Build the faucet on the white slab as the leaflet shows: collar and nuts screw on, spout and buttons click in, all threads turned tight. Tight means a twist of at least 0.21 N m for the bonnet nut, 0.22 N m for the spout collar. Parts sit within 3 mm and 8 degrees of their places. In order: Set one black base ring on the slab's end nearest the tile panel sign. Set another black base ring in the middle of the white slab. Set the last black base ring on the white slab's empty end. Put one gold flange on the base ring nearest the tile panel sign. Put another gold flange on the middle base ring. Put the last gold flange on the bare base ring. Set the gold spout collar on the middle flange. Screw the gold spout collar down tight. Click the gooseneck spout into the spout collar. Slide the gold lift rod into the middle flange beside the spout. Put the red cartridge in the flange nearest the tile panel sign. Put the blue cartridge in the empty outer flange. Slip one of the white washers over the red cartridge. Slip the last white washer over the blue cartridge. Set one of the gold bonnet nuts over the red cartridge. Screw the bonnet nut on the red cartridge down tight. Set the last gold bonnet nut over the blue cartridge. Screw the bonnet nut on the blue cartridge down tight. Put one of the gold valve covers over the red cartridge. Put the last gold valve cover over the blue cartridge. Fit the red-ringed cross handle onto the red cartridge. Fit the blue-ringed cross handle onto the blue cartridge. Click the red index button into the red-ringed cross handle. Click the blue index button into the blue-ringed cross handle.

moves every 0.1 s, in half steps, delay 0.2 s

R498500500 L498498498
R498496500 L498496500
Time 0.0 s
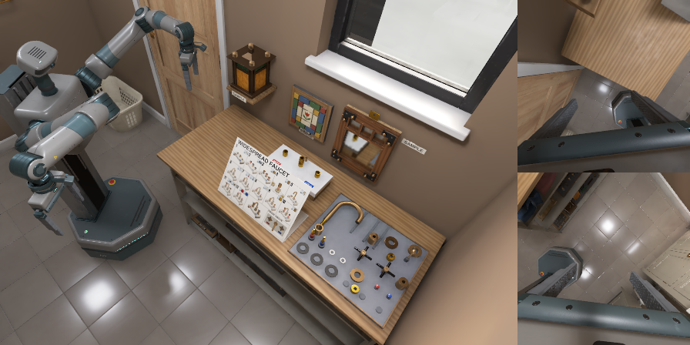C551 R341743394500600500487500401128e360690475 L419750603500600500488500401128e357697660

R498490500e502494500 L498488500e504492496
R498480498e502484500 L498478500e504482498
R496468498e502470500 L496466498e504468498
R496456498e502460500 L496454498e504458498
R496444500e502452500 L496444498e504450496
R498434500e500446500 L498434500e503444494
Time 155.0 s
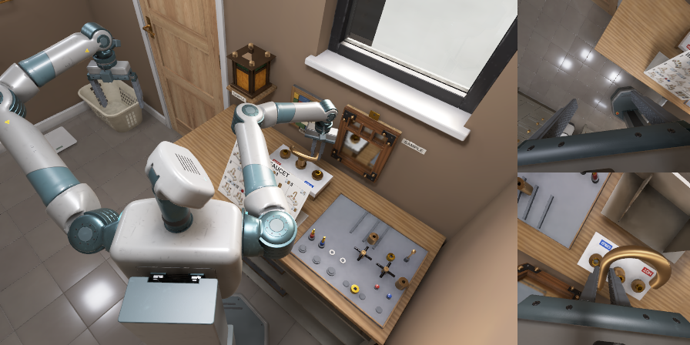C551 R570767492500600500401500516022e494684455 L377696486500600500600500499128e327643418

R471466531480392495500e494500499
R471462531456404484500e494524499
R472458534435420464500e491552499
R473456535424434448500
R476460539424442436500
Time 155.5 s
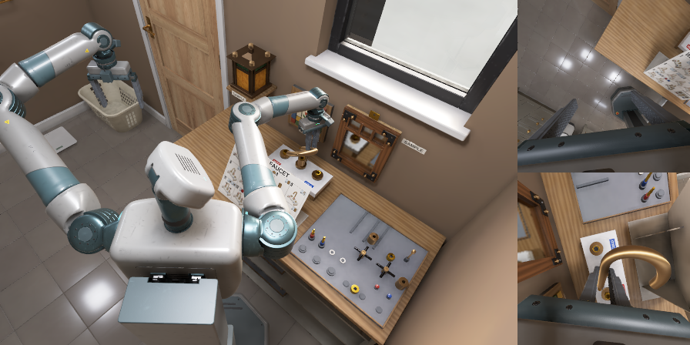C551 R564762498507599489413501451022e492683455 L377696486500600500600500499128e327643418

R479464541428448429500
R481484538441454432500
R485504531455462444500
R492522521470474460500
R497530508
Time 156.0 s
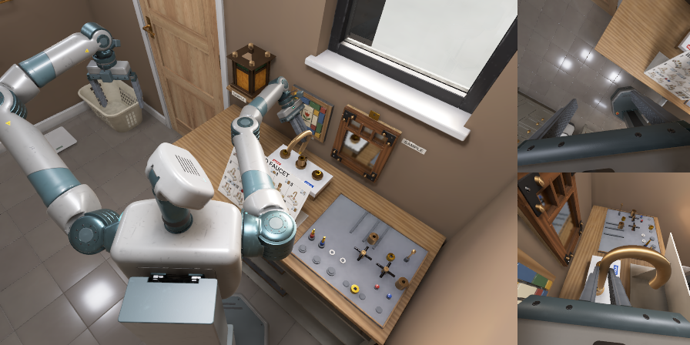C551 R560756506556571456438500422022e493700455 L377696486500600500600500499128e328643418

R501526498
R501516494
hold
R500500493499498502500
hold
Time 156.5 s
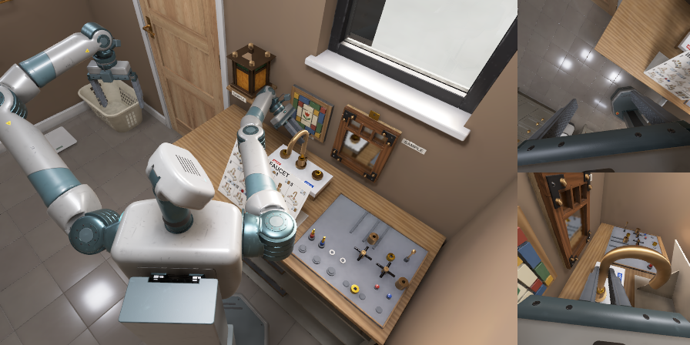C551 R559761509568558455445500417022e498709455 L377696486500600500600500499128e328643418

hold
hold
R503496492498500499500
hold
hold
hold
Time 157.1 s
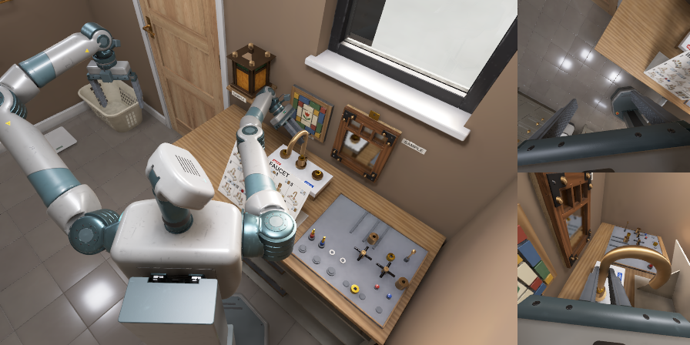C551 R559761509568558455446500416022e498710455 L377696486500600500600500499128e328643418

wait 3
R503498492500496500500
R505498489
R505500489501496498500
R504502490
R501504494
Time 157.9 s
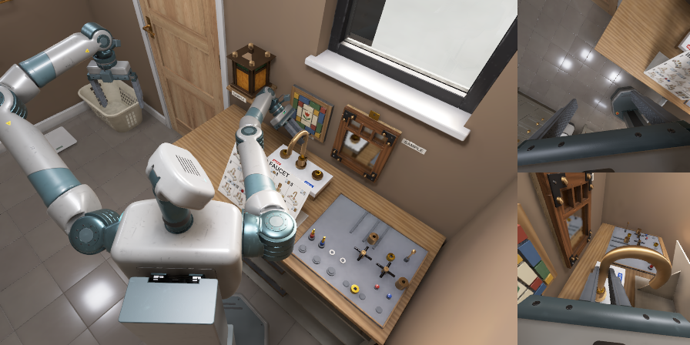C551 R559761508569558456447500415022e494710454 L377696486500600500600500499128e328643418

R503504495498500499500
R503506495
R503506492
hold
R501502494
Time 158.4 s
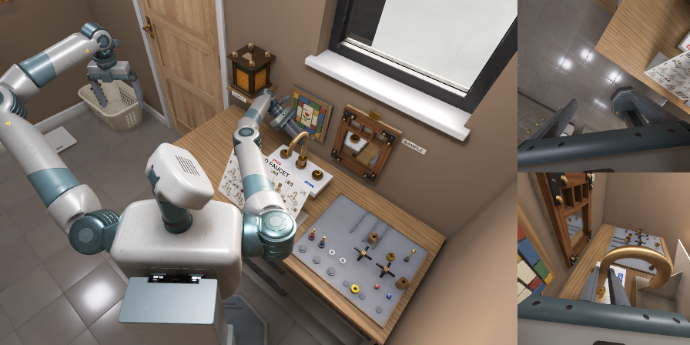C551 R559762508570557457447500415022e495711454 L377696486500600500600500499128e328643418

hold
hold
hold
hold
hold
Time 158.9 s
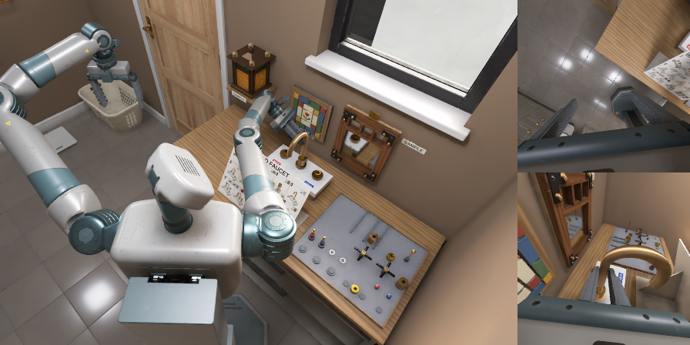C551 R559763508570557457447500415022e495712454 L377696486500600500600500499128e328643418

R503496492
R505496489
hold
hold
R504496490
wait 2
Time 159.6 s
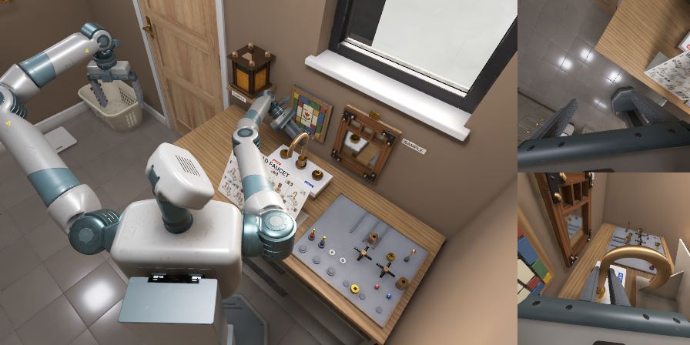C551 R559763508570557457447501415022e493712454 L377696486500600500600500499128e328643418

hold
R503510492
R503522492
R503532492
R501534494
hold
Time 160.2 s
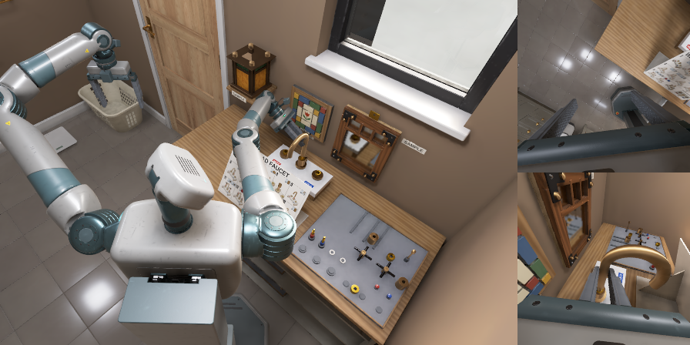C551 R559765507570557457447501415022e494713453 L377696486500600500600500499128e328643418

R500510496
hold
hold
hold
hold
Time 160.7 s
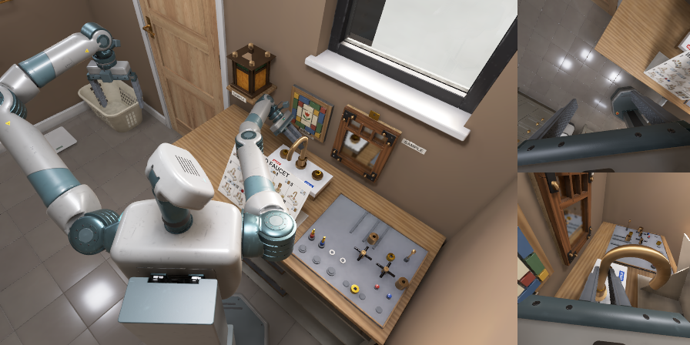C551 R559769507570556457447500415022e497715454 L377696486500600500600500499128e328643418

R505510492503500507500
R506516490505500510500
R508524491507500511500
R507528493506500513500
R507530493
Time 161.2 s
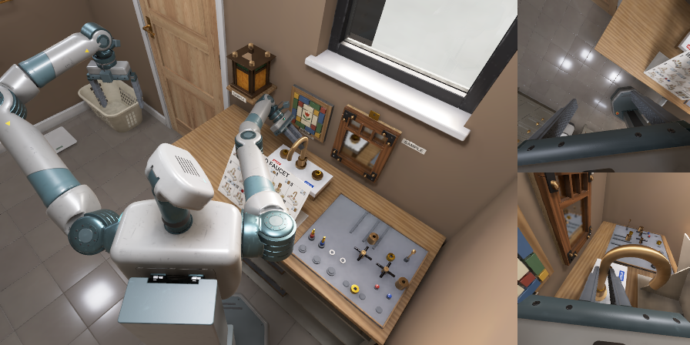C551 R560769507570558457447501415022e496715453 L377696486500600500600500499128e328643418

R507528493502500508500
R503514495499500502500
R500500496495500497500
R500496496495500497500
R500494496
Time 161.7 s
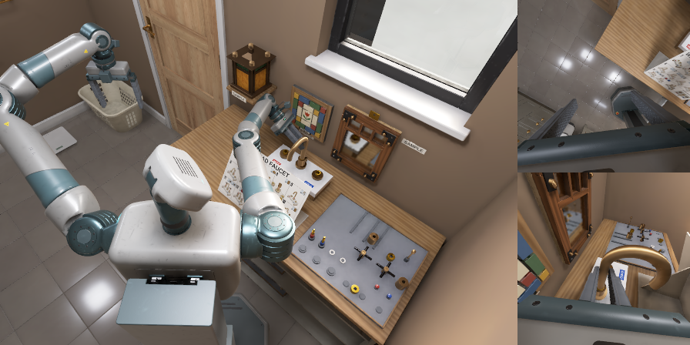C551 R560769507569559458448501415022e495714453 L377696486500600500600500499128e328643418

R501492494498500499500
hold
R503494492
hold
hold
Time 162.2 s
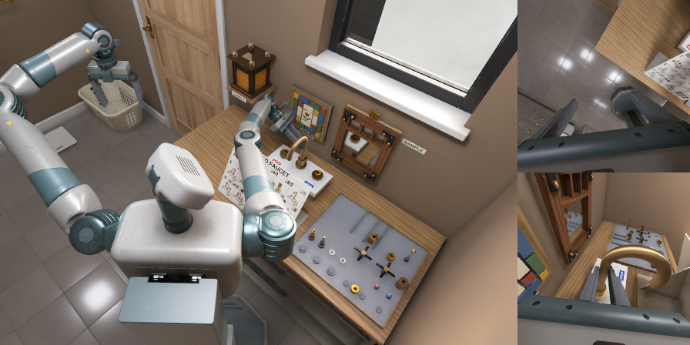C551 R559769508570558457447500415022e495715453 L377696486500600500600500499128e328643418

hold
R505510492502500504500
R508522491504500509500
R509530489505500510500
R508536491506500513500
R508538491
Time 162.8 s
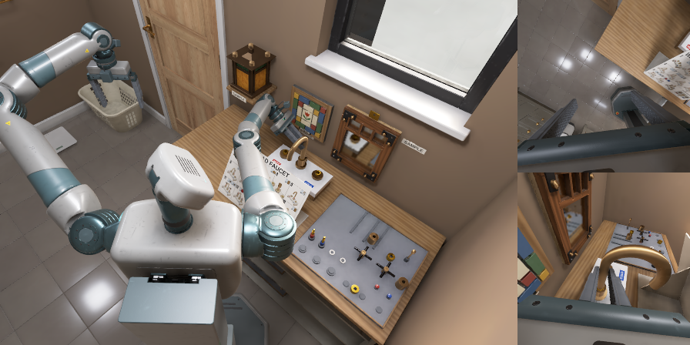C551 R560769507569558458447501415022e494714453 L377696486500600500600500499128e328643418

R507534493
R504518493498502503500
R500502496493502496500
R500496496
R500492496495500497500
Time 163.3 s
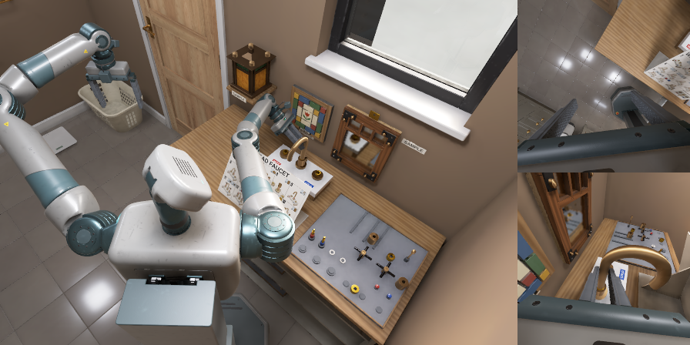C551 R560769507569560459448501415022e495714453 L377696486500600500600500499128e328643418

hold
hold
hold
hold
hold
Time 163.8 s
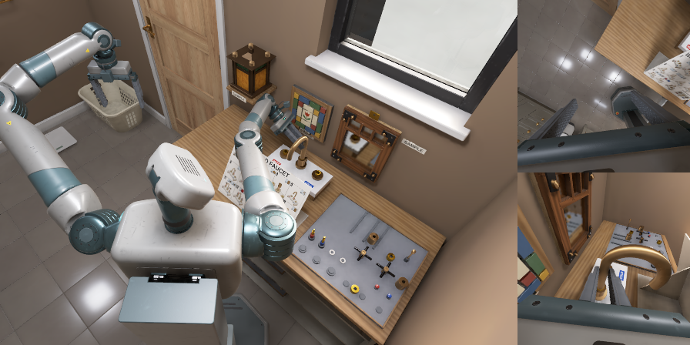C551 R560769508569558457447500415022e495715453 L377696486500600500600500499128e328643418

hold
hold
R505514492502500504500
R506528490505500510500
R509536489508500514500
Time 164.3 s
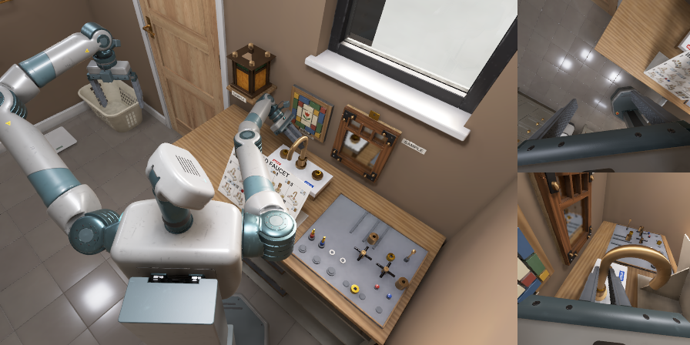C551 R559768508570557457447500415022e495714453 L377696486500600500600500499128e328643418

R509542489508500514500
R508544491506500513500
R508540491
R504522493496502502500
R500500496492502495500
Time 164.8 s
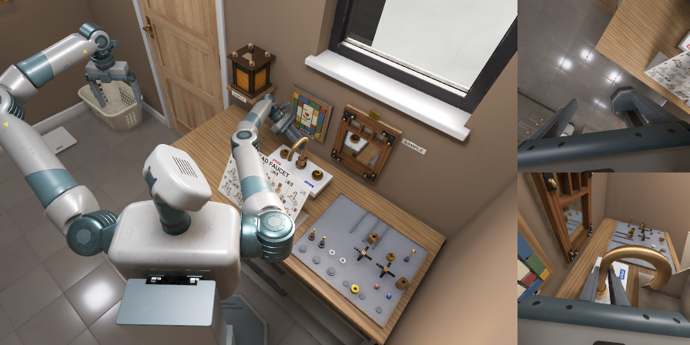C551 R560769507569561460448502415022e493714453 L376696485501600500600499499128e328643418

R499492497
R500490496495500497500
hold
R501490491499500497500
hold
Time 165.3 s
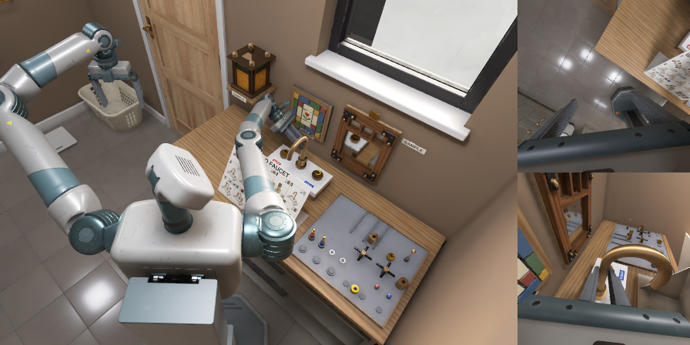C551 R560769508569558457447500415022e496715454 L378696487500600499600500499128e328643418

hold
hold
hold
hold
R503492492
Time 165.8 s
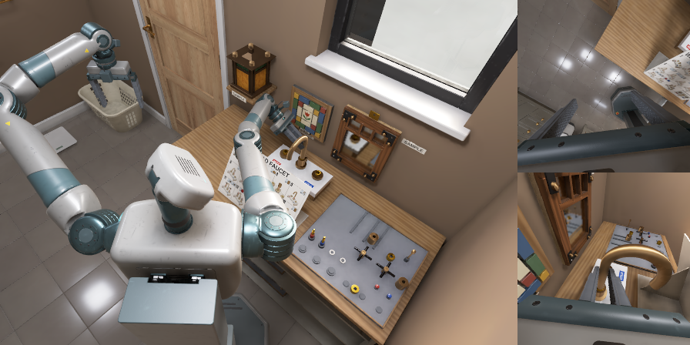C551 R559768507570557457447501415022e495715453 L377696486500600500600500499128e328643418

R504488490
R504476490
R503468492
R503462492
R501460494
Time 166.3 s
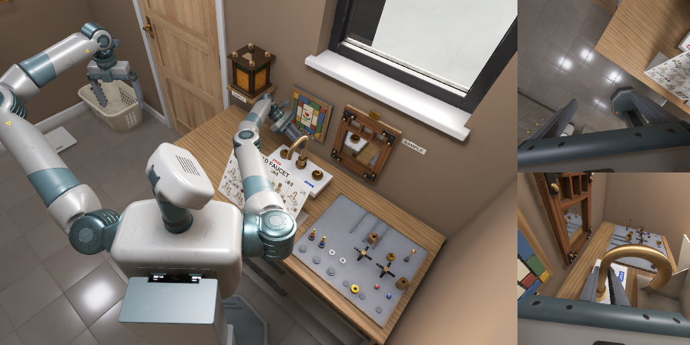C551 R560767507570557457447501415022e494714453 L377696486500600500600500499128e328643418

R501468494
R501476494
hold
hold
hold
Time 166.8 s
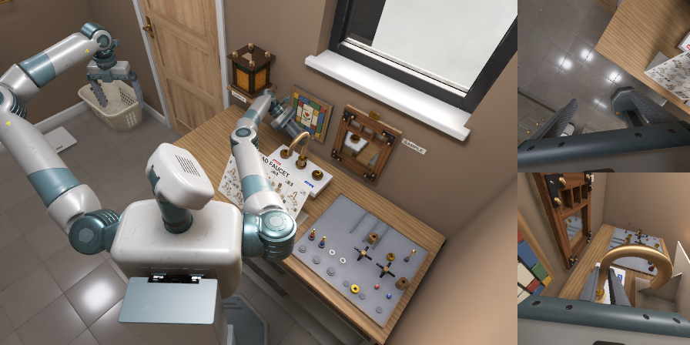C551 R560761507570557457447500415022e492711453 L377696486500600500600500499128e328643418

hold
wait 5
R498496499495496497500
R496498502493494493500
R498504503493494493500
R500510500
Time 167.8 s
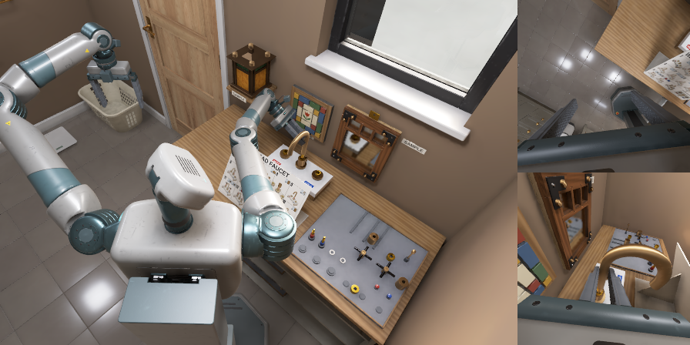C551 R559760507571555457448500414022e492711453 L377696486500600500600500499128e328643418

R502512497
R503510495
R501508494
R501506494
hold
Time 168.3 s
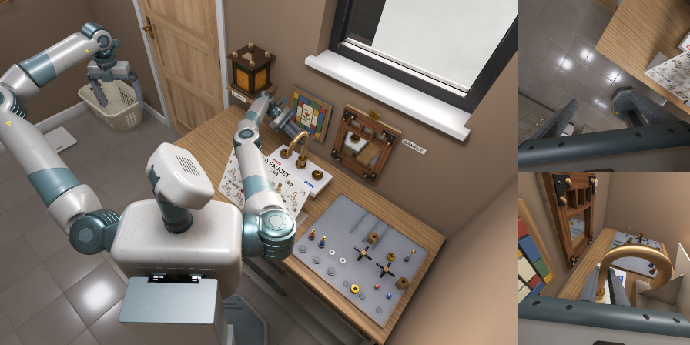C551 R559763508573553457449499414022e495713454 L377696486500600500600500499128e328643418

hold
R501498494
hold
hold
R501510494
R501524494
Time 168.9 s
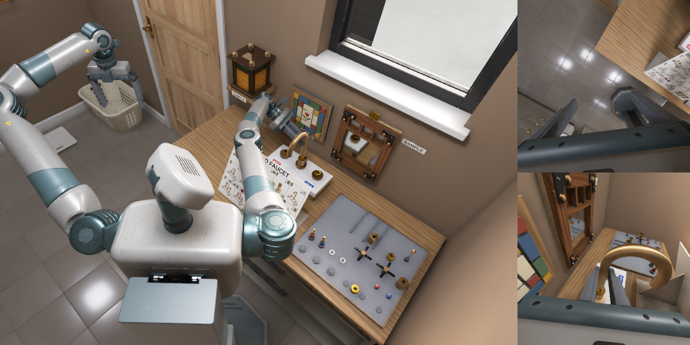C551 R559764508573553457450499414022e495714454 L377696486500600500600500499128e328643418

R503534495
R504534493
R504522493
R503510492
hold
